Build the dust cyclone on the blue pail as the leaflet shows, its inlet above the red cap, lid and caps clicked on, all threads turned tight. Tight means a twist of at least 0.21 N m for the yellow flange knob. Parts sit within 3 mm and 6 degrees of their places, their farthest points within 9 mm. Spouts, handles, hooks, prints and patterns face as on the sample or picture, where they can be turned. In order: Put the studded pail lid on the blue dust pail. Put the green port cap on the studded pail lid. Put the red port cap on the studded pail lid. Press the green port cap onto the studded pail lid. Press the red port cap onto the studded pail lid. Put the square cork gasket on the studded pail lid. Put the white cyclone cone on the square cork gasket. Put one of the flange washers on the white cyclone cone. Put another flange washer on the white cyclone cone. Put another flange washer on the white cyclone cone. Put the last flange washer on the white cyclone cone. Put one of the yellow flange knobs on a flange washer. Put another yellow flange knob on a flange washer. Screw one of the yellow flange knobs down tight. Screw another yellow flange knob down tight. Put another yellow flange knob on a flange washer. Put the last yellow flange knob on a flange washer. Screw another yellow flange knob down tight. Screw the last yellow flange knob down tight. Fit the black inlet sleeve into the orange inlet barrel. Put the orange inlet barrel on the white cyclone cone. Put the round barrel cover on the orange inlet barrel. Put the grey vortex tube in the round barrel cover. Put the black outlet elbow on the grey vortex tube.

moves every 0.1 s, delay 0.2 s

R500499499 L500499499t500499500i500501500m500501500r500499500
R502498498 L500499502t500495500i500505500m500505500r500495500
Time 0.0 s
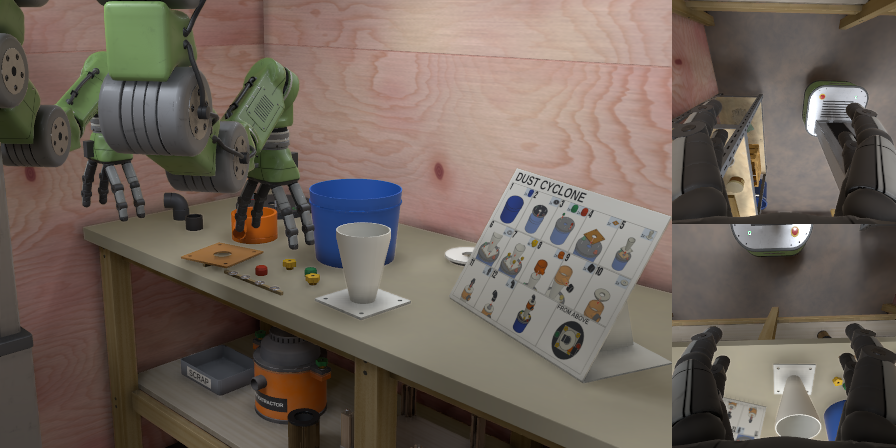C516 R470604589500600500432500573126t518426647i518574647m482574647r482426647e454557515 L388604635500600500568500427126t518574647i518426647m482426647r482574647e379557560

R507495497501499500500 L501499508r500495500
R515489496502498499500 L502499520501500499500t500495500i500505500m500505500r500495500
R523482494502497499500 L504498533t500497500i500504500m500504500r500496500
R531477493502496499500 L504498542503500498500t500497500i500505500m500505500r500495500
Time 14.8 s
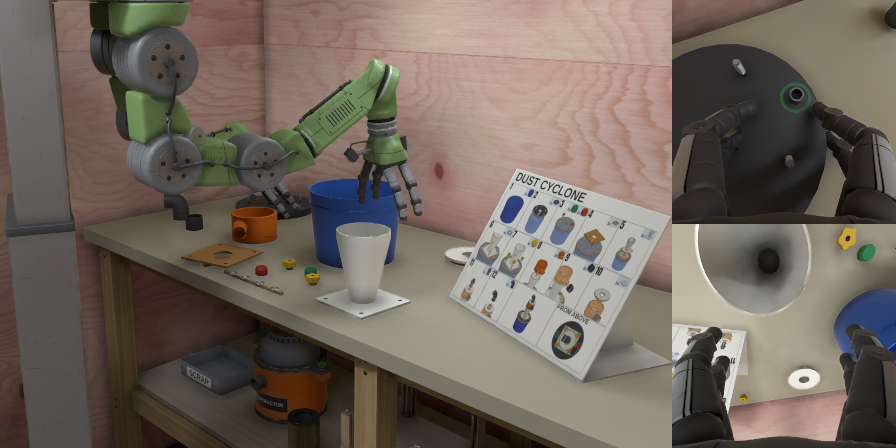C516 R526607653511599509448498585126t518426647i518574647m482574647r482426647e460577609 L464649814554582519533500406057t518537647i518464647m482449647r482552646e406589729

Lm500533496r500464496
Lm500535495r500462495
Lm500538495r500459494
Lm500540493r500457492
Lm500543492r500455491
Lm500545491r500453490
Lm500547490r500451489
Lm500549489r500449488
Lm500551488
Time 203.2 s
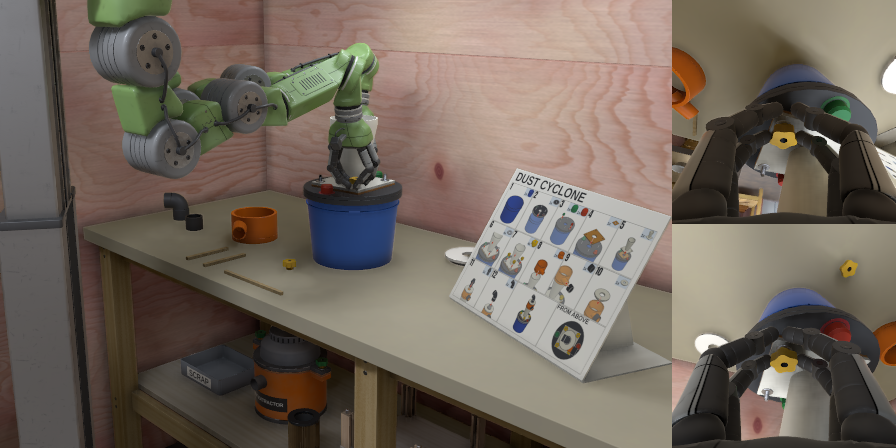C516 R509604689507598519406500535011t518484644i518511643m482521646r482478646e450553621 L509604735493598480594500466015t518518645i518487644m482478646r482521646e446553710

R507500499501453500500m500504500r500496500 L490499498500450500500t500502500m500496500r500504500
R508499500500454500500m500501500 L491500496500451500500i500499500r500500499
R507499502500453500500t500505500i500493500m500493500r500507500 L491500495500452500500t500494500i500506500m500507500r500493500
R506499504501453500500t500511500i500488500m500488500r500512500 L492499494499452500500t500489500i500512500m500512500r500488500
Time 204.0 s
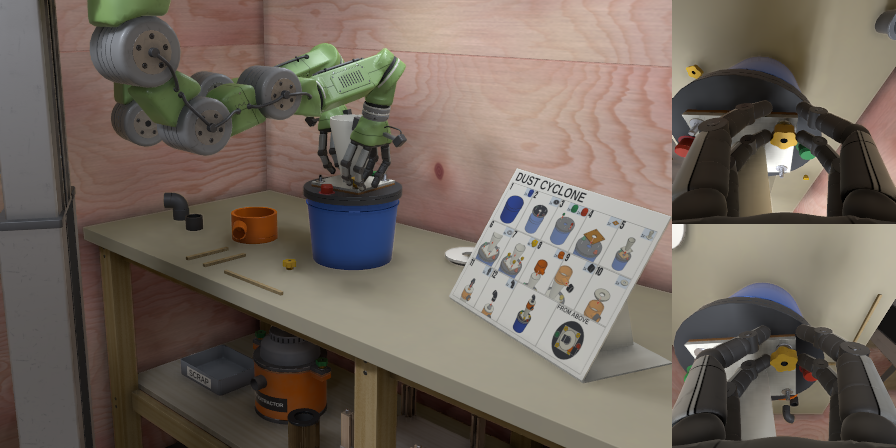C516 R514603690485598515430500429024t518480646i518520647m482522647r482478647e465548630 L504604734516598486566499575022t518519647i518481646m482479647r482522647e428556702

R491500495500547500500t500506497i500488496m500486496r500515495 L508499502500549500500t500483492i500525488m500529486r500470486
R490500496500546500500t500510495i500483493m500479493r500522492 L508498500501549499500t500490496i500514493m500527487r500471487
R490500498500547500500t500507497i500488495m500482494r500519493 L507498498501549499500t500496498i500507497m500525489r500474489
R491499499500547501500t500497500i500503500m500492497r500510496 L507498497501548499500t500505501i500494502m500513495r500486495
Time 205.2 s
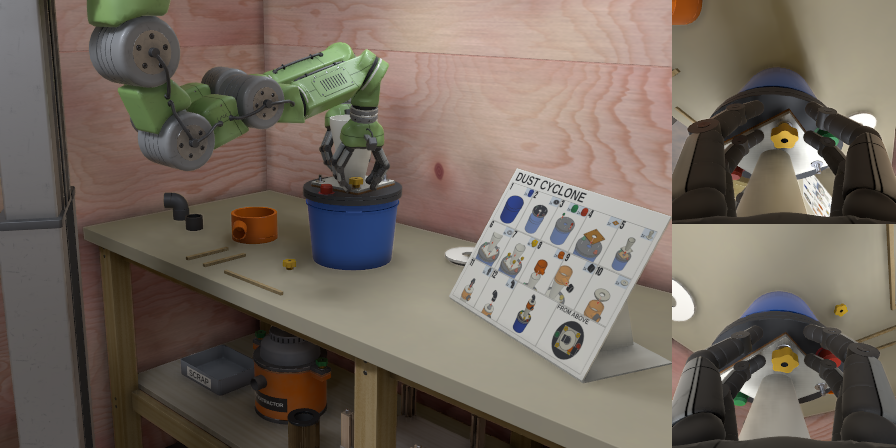C516 R512604689491598518409499459043t518470646i518529646m482531646r482470646e460550626 L505604735510598482590499544043t518530647i518470646m482469646r482531646e434555706

R503499502501475500500t500512500m500488500 L495499495500473501500t500488500i500512500m500511500r500489500
R497499497500513500500t500502499i500496499m500496499r500504499 L501499500500513500500t500494500i500505500m500505500r500495500
R493500494500538499500t500508497i500487495m500485495r500514495 L505499503500540500500
R492500495500546499500t500515493i500476489m500473488r500526488 L507499503500548500500t500497498i500505498m500507498r500493498
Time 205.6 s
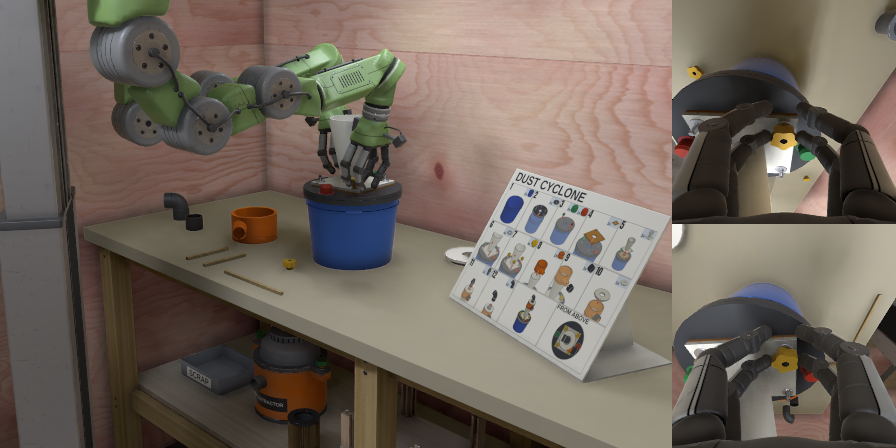C516 R513604689486598515425499434022t518481646i518519646m482523647r482478647e464548628 L504604734515598486572499570021t518518647i518481646m482478647r482522647e429556703

R491499496500547500500t500521490i500470484m500467483r500534483 L507499502500549500500t500492496i500512495m500514495r500486495
R491499497500547501500i500479488m500467483 L507499500500549500500t500488495i500518493m500521492r500479492
R491498499500547500500t500508496i500489494m500470486r500530486 L507499499501549500500t500492497i500512495m500518493r500482493
R491498500500547500500t500497501i500503501m500484494r500516494 L507498497501549499500t500504501i500497501m500508497r500491497
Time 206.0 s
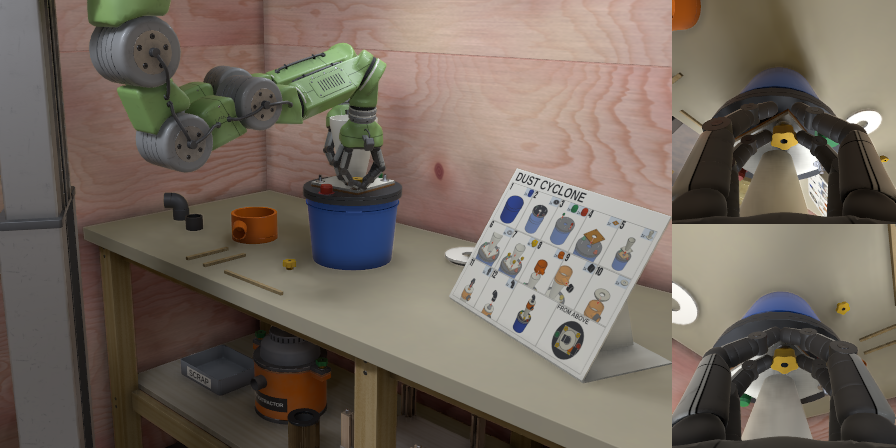C516 R511604688498598521401500489000t518492641i518502639m482520645r482480646e457552623 L507604736503598479599500513009t518513644i518488644m482479646r482521646e438554708

R492498500501536500500t500485505i500519507m500499500r500499500 L505498496500537499500t500515504i500483505m500497500r500501500
R496498500501518500500t500481505i500525507m500506501r500493501 L502498497500518499500t500517503i500479505m500494500r500505500
Rm500506501r500493501 Lt500512502m500494500r500505500
R499499498t500493501m500506501r500494501 L498499499m500495500r500505500
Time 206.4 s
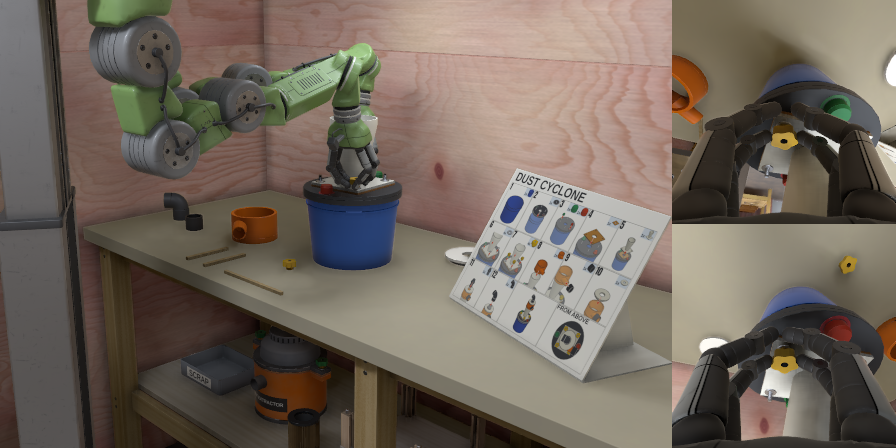C516 R508604689510598519412500547021t518479645i518516644m482522646r482478646e449552621 L509604735491598481588499453023t518521646i518482645m482477646r482523646e447552710

Ri500504501m500503500r500498500e505521504 Lm500498500r500502500e505517503
Rm500501500
Rt500501500m500499500 Lr500499500
Ri500499500
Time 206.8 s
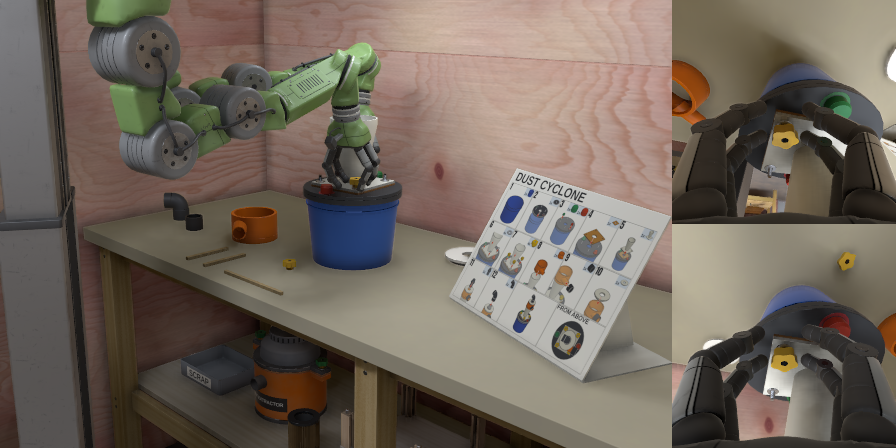C516 R508604689510598519412500547039t518473646i518527646m482527647r482473647e449556621 L509604735491598481588499453036t518526646i518474646m482473646r482527646e447552710

R500499498500490500500t500498500i500502500m500502500r500497500 L497499499501489500500t500503500i500497500m500498500r500502500e497503501
R503498496499471500500 L494498499501470501500
R506498496499458500500 L492498499500456501500m500498500
R507498498500454501500 L491498499500452500500
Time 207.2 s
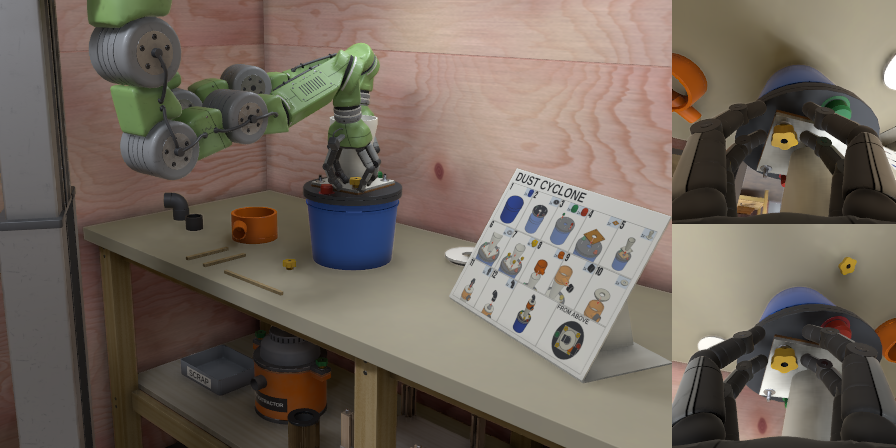C516 R509604688508598519407500536040t518472646i518528647m482527647r482472647e450558622 L509604735493598481593500464039t518528646i518472646m482472646r482527646e446553710

R507499499501453501500 L491499498500452500500
R507499501501452500500 L491499496500452500500
R507499502501452499500t500505500i500494500m500494500r500506500 L491500494500452500500t500495500i500505500m500505500r500495500
R506499503501453499500t500511500i500489500m500489500r500511500 L492499493500453500500t500489500i500511500m500511500r500489500
